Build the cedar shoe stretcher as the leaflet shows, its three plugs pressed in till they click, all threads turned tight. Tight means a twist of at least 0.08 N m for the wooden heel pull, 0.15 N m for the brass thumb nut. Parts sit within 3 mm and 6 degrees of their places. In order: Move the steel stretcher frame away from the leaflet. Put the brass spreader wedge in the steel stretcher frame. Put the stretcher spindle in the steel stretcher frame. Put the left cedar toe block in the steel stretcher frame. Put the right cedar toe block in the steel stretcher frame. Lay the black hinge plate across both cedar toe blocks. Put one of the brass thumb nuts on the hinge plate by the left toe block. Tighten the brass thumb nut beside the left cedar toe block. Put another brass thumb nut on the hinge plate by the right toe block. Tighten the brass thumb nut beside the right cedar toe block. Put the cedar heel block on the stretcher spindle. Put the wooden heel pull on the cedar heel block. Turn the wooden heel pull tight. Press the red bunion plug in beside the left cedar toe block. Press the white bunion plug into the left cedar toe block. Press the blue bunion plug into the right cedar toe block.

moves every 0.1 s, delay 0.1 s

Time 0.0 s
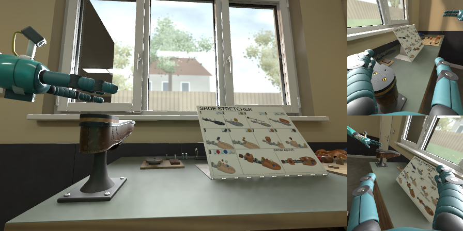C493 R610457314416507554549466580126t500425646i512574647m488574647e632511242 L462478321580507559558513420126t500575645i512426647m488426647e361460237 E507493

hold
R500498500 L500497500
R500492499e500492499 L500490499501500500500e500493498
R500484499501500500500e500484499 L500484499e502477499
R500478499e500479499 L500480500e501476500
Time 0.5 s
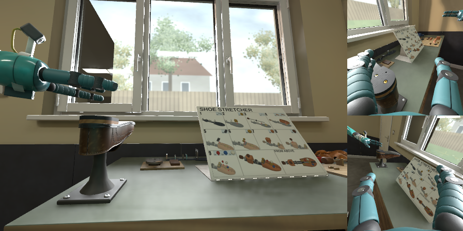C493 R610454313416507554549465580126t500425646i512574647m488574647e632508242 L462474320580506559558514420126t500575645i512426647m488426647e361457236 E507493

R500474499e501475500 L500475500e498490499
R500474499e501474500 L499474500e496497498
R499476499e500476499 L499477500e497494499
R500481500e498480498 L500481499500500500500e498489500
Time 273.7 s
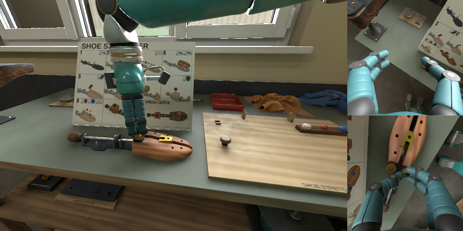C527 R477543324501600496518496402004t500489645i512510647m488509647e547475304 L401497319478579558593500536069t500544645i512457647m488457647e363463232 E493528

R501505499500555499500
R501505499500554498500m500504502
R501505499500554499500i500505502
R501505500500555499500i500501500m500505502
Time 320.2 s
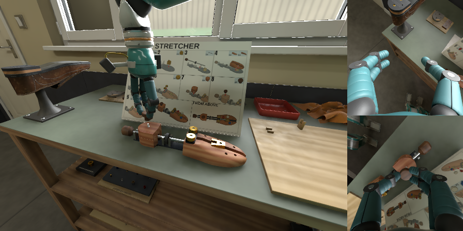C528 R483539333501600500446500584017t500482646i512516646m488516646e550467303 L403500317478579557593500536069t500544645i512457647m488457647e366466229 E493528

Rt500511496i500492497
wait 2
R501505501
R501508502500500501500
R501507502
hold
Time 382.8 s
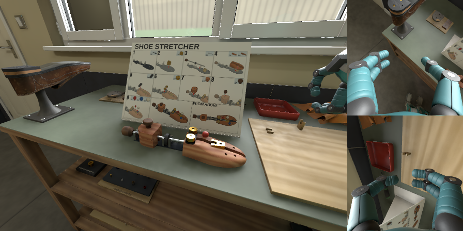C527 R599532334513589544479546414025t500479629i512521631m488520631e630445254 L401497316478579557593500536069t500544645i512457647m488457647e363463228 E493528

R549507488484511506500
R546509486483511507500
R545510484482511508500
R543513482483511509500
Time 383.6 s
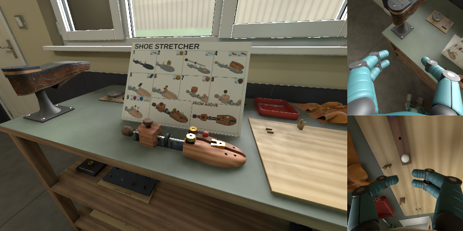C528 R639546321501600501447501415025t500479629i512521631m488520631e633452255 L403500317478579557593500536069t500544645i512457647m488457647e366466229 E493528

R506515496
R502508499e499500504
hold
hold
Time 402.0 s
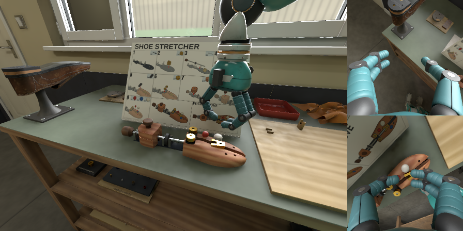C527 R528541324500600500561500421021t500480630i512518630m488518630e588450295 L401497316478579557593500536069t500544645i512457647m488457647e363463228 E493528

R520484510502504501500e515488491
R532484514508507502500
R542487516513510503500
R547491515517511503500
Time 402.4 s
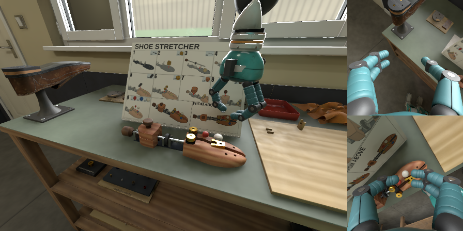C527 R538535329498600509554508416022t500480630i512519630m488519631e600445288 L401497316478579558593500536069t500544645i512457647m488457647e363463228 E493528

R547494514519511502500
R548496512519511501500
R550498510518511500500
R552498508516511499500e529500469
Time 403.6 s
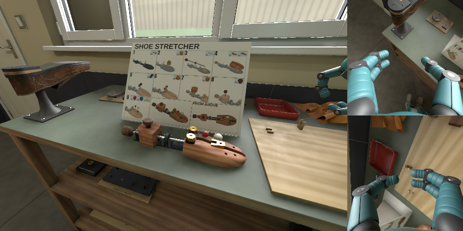C528 R611536336518586547511545412022t500480630i512519630m488519631e634447252 L403500317478579557593500536069t500544645i512457647m488457647e366466229 E493528

R553504486489511505500
R551505484486510506500
R550506482485510508500
R548508480485510510500
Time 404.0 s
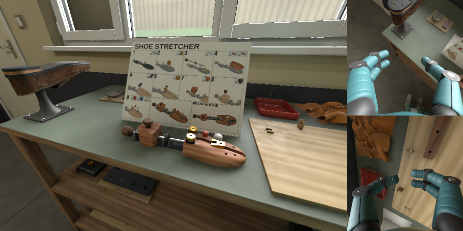C528 R635538329517595527493529404022t500480630i512519630m488519631e635448248 L403500317478579557593500536069t500544645i512457647m488457647e366466229 E493528

R546510478486510510500
R545512476487510510500
R542515475489509510500e496509516
R534517478493507507500
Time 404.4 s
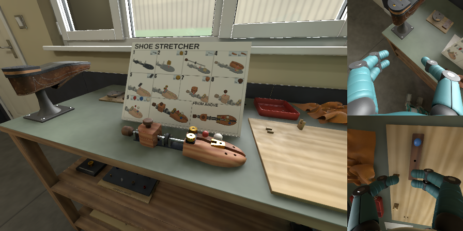C528 R655543318505600505476506403022t500480630i512519630m488519631e634451253 L403500317478579557593500536069t500544645i512457647m488457647e366466229 E493528

R526517484497505504500
R516517489498503501500
R507514494
R502508498
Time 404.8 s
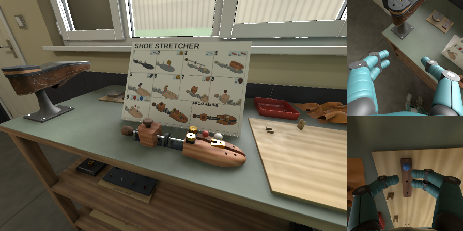C528 R665550312500600500470500405022t500480630i512519630m488519631e634455256 L403500317478579557593500536069t500544645i512457647m488457647e366466229 E493528

hold
hold
R500500500
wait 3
R500499500
hold
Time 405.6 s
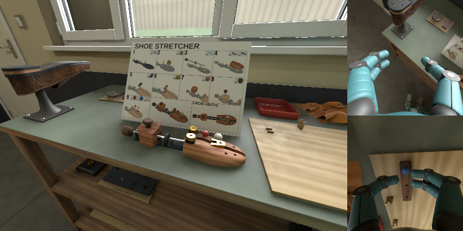C528 R665551312500600500470500405022t500480630i512519630m488519631e634455256 L403500317478579557593500536069t500544645i512457647m488457647e366466229 E493528

hold
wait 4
R500503499
R500507499
R500511499
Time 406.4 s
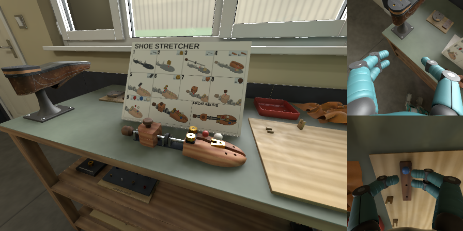C528 R665551312500600500470500405022t500480630i512519630m488519631e634455256 L403500317478579557593500536069t500544645i512457647m488457647e366466229 E493528

R500514499
R500512499
R500510499
R500507500
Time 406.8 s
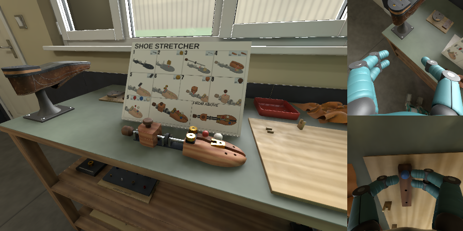C528 R665557311500600500470500405022t500480630i512519630m488519631e633458258 L403500317478579557593500536069t500544645i512457647m488457647e366466229 E493528

R500504500
R500501500
hold
R500500500
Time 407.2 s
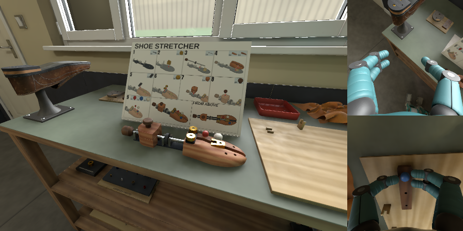C528 R665559311500600500470500405022t500480630i512519630m488519631e633458258 L403500317478579557593500536069t500544645i512457647m488457647e366466229 E493528

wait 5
Rt500506500i500495500m500495500
hold
Rm500495500
Rt500503500i500495500m500495500
Rt500498500i500495500m500495500
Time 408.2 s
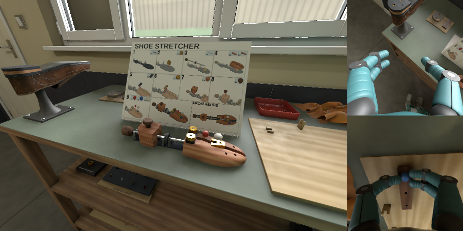C528 R665559311500600500470500405013t500485630i512514630m488514631e633458258 L403500317478579557593500536069t500544645i512457647m488457647e366466229 E493528

Ri500495500m500495500
Rt500500499i500499500m500500499
Rt500504498i500500499m500500499
Rt500507497i500498498m500498498
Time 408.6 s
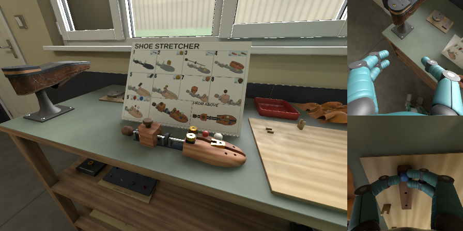C528 R665559311500600500470500405011t500483630i512511631m488511630e633458258 L403500317478579557593500536069t500544645i512457647m488457647e366466229 E493528

Rt500507496i500496497m500496498
Rt500505498i500496498
hold
hold
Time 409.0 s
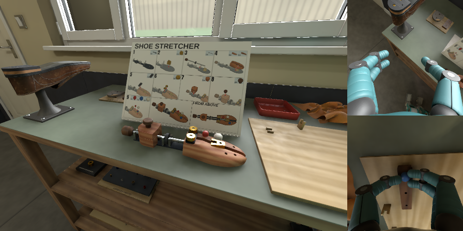C528 R665558311500600500470500405010t500485629i512513631m488512630e633458258 L403500317478579557593500536069t500544645i512457647m488457647e366466229 E493528

hold
R500499500t500504498
R500497500
R500494500
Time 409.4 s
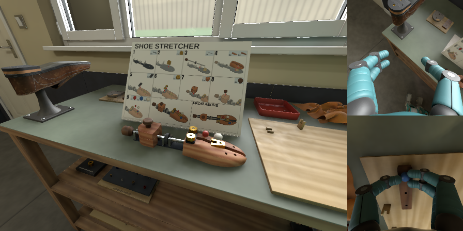C528 R665558311500600500470500405010t500485629i512513631m488512630e633458258 L403500317478579557593500536069t500544645i512457647m488457647e366466229 E493528

R500491500
R500489500
R500486500
R500485500
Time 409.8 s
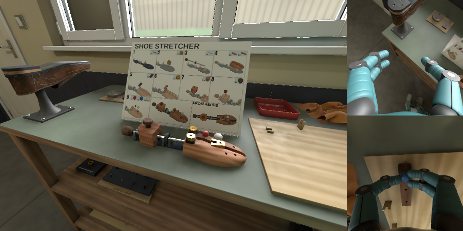C528 R665554311500600500470500405010t500485629i512513631m488512630e634456256 L403500317478579557593500536069t500544645i512457647m488457647e366466229 E493528

R500486500
R500489500
R500495500
hold
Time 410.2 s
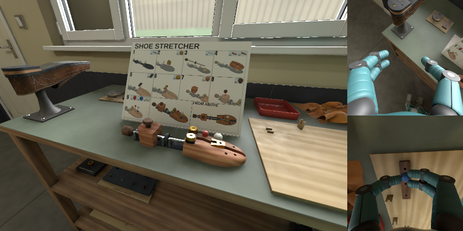C528 R665549311500600500469500405010t500485629i512513631m488512630e635454254 L403500317478579557593500536069t500544645i512457647m488457647e366466229 E493528

hold
hold
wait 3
R492492505500498500500
R482485511501495499500
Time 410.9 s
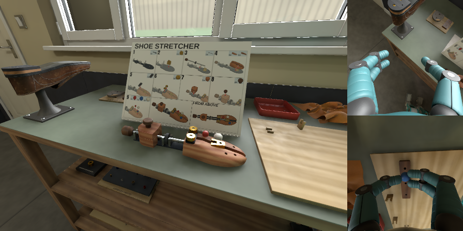C528 R665548311500600500470500405010t500485629i512513631m488512630e634453254 L403500317478579557593500536069t500544645i512457647m488457647e366466229 E493528

R472484517504489496500
R465488519506484493500
R460491520508482491500
R460493518510482491500t500504499i500495497
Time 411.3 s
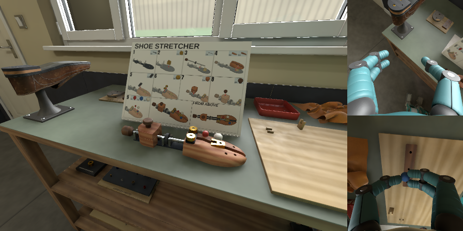C528 R652542319507599507489508401010t500485629i512513631m488512630e635449250 L403500317478579557593500536069t500544645i512457647m488457647e366466229 E493528

R459494517511482490500i500494497
R458495515511482490500i500495497
R456496513511482490500
R457497512511482491500
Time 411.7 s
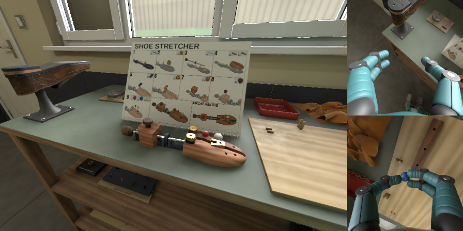C528 R633540327517595526518523404010t500485630i512512631m488511630e635448247 L403500317478579557593500536069t500544645i512457647m488457647e366466229 E493528

R455498511510481491500
R454499509508481492500e495499512
R452499507507481492500e493499517
R452499505506481493500
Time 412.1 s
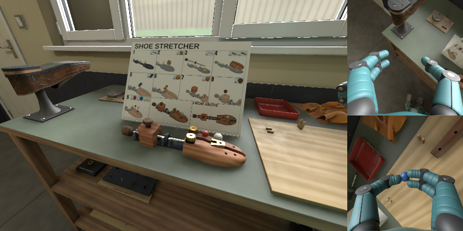C528 R613539331519588545548532418010t500485630i512512631m488511630e634448252 L403500317478579557593500536069t500544645i512457647m488457647e366466229 E493528

R451500503503480494500
R451500501500480495500
R451500499496480496500
R452500497492480497500e484496526
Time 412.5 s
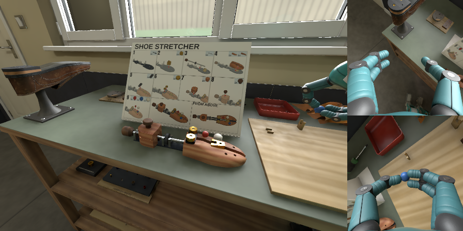C528 R591539332512585552572528437010t500485630i512512631m488511630e630449261 L403501317478579557593500536069t500544645i512457647m488457647e366466229 E493528

R454501496489481497500
R455501494487481498500
R458500493486481498500
R460502491485481498500
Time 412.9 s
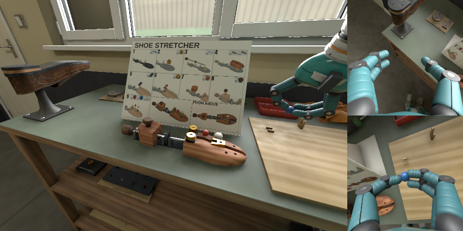C528 R570538330502592539589516457010t500485630i512512631m488511630e621446273 L403500317478579557593500536069t500544645i512457647m488457647e366465229 E493528

R460503489486481498500e473495526
R460503487486480497500
R462503486486480497500
R463506484487480497500
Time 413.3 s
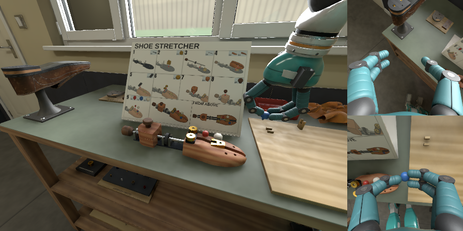C528 R553540324498598518598505483010t500485630i512512631m488511630e608445284 L403500317478579557593500536069t500544645i512457647m488457647e366466229 E493528

R463507483489479498500
R464509481490479498500
R471510483494482498500e473505516
R479511486497487499500
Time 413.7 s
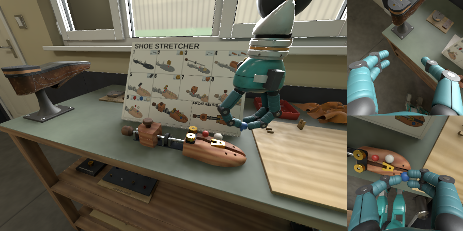C528 R537544316500600502599500514010t500485630i512512631m488511630e596448293 L403500317478579557593500536069t500544645i512457647m488457647e366466229 E493528

R486511491499493500500
R492512494
R497507498
R499502499
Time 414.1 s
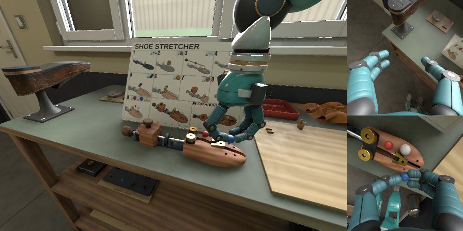C528 R532549313500600500597500523010t500485630i512512631m488511630e592450295 L403501317478579557593500536069t500544645i512457647m488457647e366466229 E493528

hold
hold
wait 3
R500503501
R500506501
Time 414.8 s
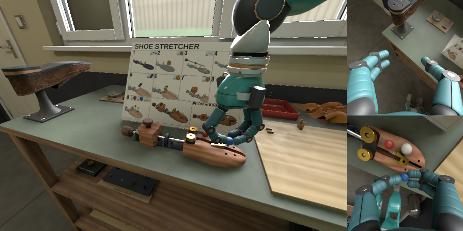C528 R532549313500600500597500523010t500485630i512512631m488511630e592451295 L403501317478579557593500536069t500544645i512457647m488457647e366466229 E493528

R500508500
R500508500
R500505500
R500502500500499500500
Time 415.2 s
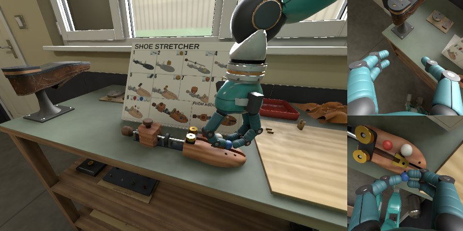C528 R532552313500600500597500523010t500485630i512512631m488511630e591453296 L403501317478579557593500536069t500544645i512457647m488457647e366466229 E493528

hold
R500502500
R499503500
R500504500
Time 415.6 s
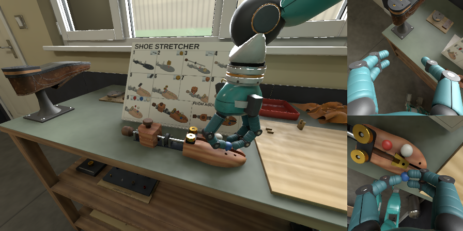C528 R532553313500600500597500524010t500485630i512512631m488511630e591453296 L403501317478579557593500536069t500544645i512457647m488457647e366466229 E493528

R500505500
R500505500
R500504500
R500505500
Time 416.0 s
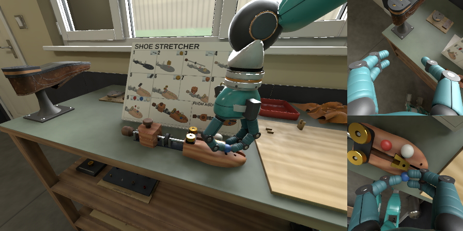C528 R531554313500600500597500524010t500485630i512512630m488511630e591454296 L403500317478579557593500536069t500544645i512457647m488457647e366466229 E493528

Rt500505497i500495497
Rt500506497i500494497
hold
Rm500495498
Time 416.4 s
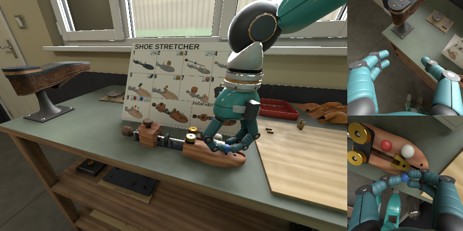C527 R529552312500600500597500523010t500485629i512512630m488512630e588451295 L401498316478579557593500536069t500544645i512457647m488457647e363463228 E493528

hold
hold
hold
hold
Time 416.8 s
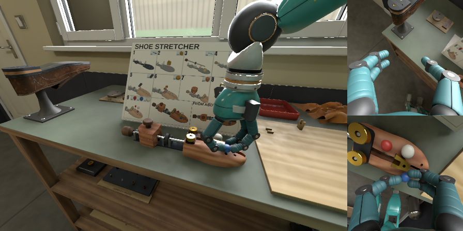C528 R531555313500600501597500524010t500485629i512512630m488512630e591454297 L403501317478579557593500536069t500544645i512457647m488457647e366466229 E493528

R501501500
R500496501t500505499i500495497
R500491501t500504499m500496498
R500490500
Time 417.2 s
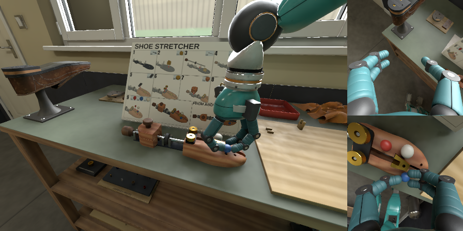C528 R531553313500600500597500524010t500485630i512512630m488512631e591453296 L403500317478579557593500536069t500544645i512457647m488457647e366466229 E493528

R500490499
R500490500
R500492500
R500494500
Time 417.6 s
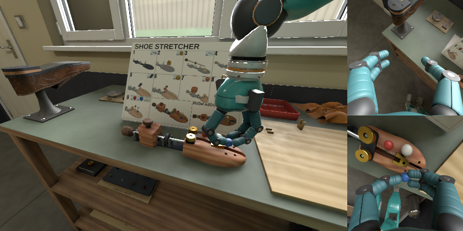C528 R531549313500600500597500524010t500485630i512512630m488512631e592451295 L403500317478579557593500536069t500544645i512457647m488457647e366466229 E493528

R500497500
hold
hold
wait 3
R500504500
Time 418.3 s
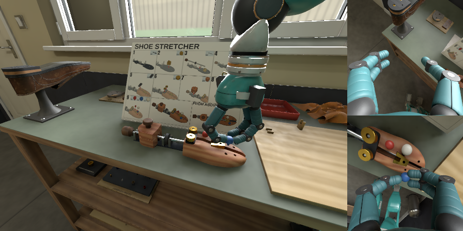C528 R531549313500600500597500524010t500485630i512512630m488512631e592451295 L403501317478579557593500536069t500544645i512457647m488457647e366466229 E493528

R500507500e496501502
R500509500
R499508500
R500505500499501500500
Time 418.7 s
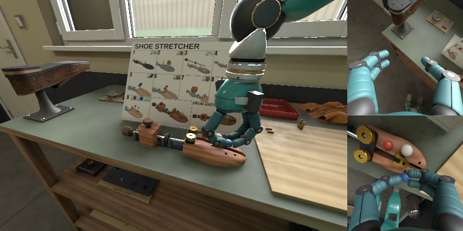C528 R531552313500600500597500524010t500485630i512512630m488512631e591452296 L403500317478579557593500536069t500544645i512457647m488457647e366466229 E493528

R500502500
R500501500500500500500
R500502500
R500503500
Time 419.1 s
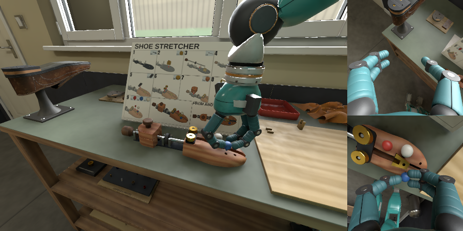C528 R531553313500600500597500523010t500485630i512512630m488512631e591452296 L403500317478579557593500536069t500544645i512457647m488457647e366466229 E493528

R500504500
R500505500
R500505500
R500504500
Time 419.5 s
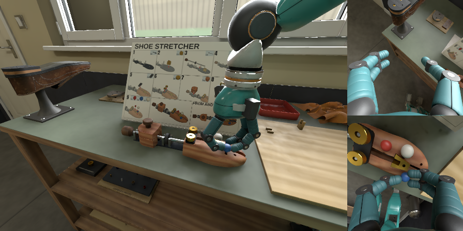C528 R531554313500600500597500523010t500485630i512512630m488512631e590454297 L403500317478579557593500536069t500544645i512457647m488457647e366466229 E493528

R500504500
R500503501i500496498m500495497
hold
hold
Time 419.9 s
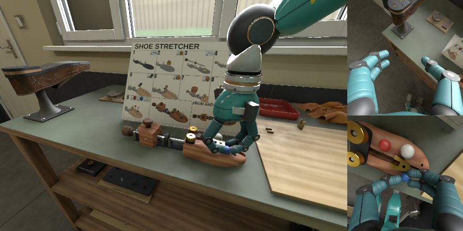C528 R531556313500600500597500523010t500485630i512512630m488512631e590454297 L403500317478579557593500536069t500544645i512457647m488457647e366466229 E493528

Rt500505498i500495497m500494497
Ri500494497
Rm500494496
Rt500506497
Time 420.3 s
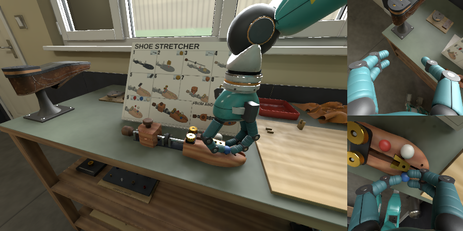C528 R531556313500600500597500523010t500485630i512512630m488512631e590454297 L403500317478579557593500536069t500544645i512457647m488457647e366466229 E493528

Ri500495497
hold
Rt500504498i500496498m500495498
Rt500501499i500499499m500498499
Rt500499500i500501500m500501500
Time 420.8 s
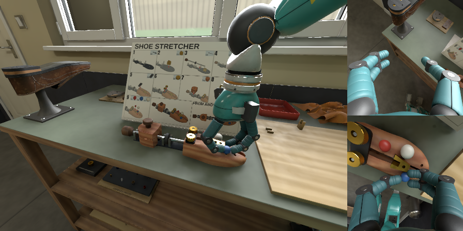C528 R531556313500600500597500523010t500485630i512512631m488512630e590454297 L403500317478579557593500536069t500544645i512457647m488457647e366466229 E493528

Rt500498500i500502500m500502500
Rt500497500i500504500m500504500
hold
Rt500499500i500503500
